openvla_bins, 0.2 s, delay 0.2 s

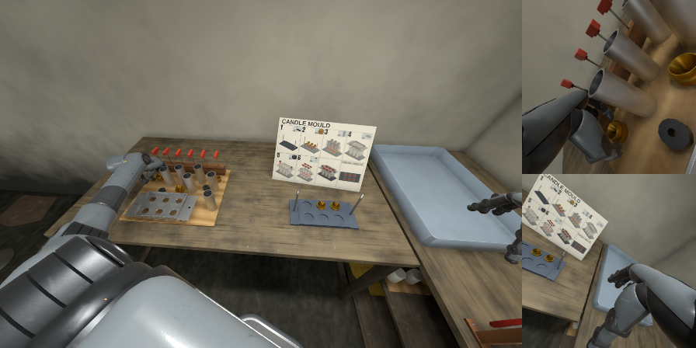R 504 120 375, 1 72 70, 32 -66 68, 96, tips 17 -13 122, 29 106 123, 6 107 125, -18 107 121. L -506 3 862, -27 52 81, -46 67 -58, 27, tips 17 -16 124, 26 -76 125, 6 -44 75, -13 -40 67. Base. Head 27 45. Camera 646, 0 -71 -70

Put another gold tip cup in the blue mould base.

128 128 128 128 128 128 255 128 128 128 128 128 128 128 128 128 128 128 128 128 128 128 128 128 128 66 128 127 128 128 132 128 128 128 128 128 128 128 128 128 128 128 128
